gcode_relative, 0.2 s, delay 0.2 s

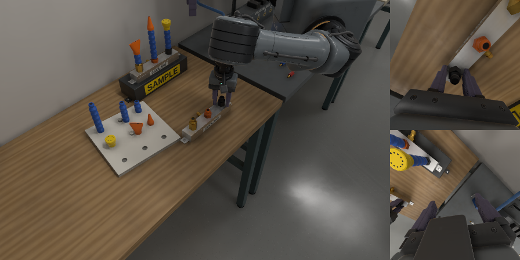R 381 -270 257, 0 0 -100, 0 -100 0, 94. L 305 82 51, 0 0 -100, 94 -35 0, 38. Base. Camera 489 891 804, -7 -67 -74, -99 11 -1

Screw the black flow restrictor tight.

T2 G91 G1 X0.0 Y0.0 Z0.0 A0.0 B0.0 C0.0 S11.1
